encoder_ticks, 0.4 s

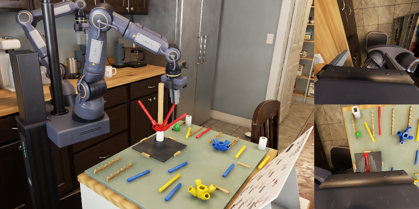R joints 81 2 38 101 -8 58 128, 323 -492 212, 17 4 -98, 17 -99 -1, 10. L joints -33 -18 -6 99 -21 107 22, 250 250 407, 0 0 -100, 0 -100 0, 110. Torso joints 584. Base. Camera -474 -1255 580, 63 70 -33, 75 -66 2
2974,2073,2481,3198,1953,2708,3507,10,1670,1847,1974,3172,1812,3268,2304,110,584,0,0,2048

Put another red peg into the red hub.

2978,2073,2476,3205,1955,2701,3498,0,1670,1847,1974,3172,1812,3268,2304,110,584,0,0,2048
